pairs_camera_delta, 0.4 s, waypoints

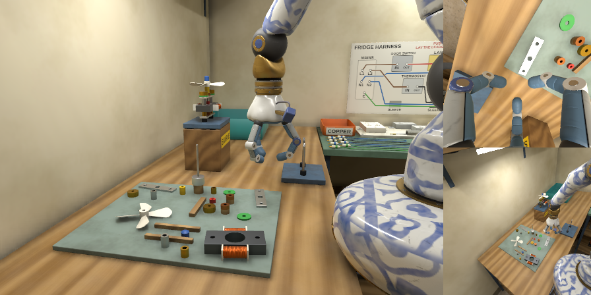R 104 28 731, 2 97 24, -98 -3 19, 40, tips 0 -28 133, 24 14 133, -24 14 133. Base. Camera 290, -1 -97 -24

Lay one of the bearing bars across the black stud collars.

position x=-23 y=+63 z=-18 rotation rx=-0.4 ry=-7.1 rz=-1.3 grip=+1 thumb thumb_x=+0 thumb_y=+0 thumb_z=+0 index index_x=+0 index_y=+0 index_z=+0 middle middle_x=+0 middle_y=+0 middle_z=+0 | base forward=+0 left=+0 turn_left=+0.0
